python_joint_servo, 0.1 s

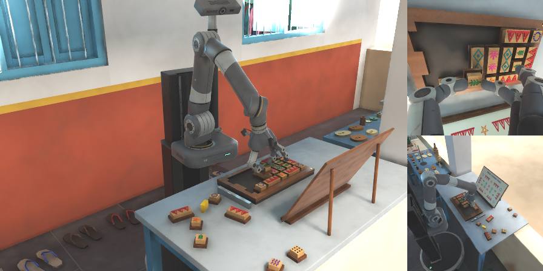R joints -14 4 -12 122 0 66 -124, 462 79 969, -2 24 -97, -12 96 24, 24, tips 0 -26 158, 30 95 176, 0 22 160, -30 96 176. Torso joints 668. Base. Camera 1534 -842 1652, -80 47 -36, 51 86 -2
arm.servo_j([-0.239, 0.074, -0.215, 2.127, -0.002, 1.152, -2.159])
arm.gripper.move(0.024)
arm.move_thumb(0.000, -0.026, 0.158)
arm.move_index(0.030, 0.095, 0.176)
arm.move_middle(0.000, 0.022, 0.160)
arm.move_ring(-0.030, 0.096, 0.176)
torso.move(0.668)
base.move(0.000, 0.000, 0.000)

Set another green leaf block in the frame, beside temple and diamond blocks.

arm.servo_j([-0.207, 0.085, -0.233, 2.131, -0.015, 1.162, -2.242])
arm.gripper.move(0.010)
arm.move_thumb(0.000, -0.020, 0.155)
arm.move_middle(0.000, 0.013, 0.156)
arm.move_ring(-0.030, 0.095, 0.176)
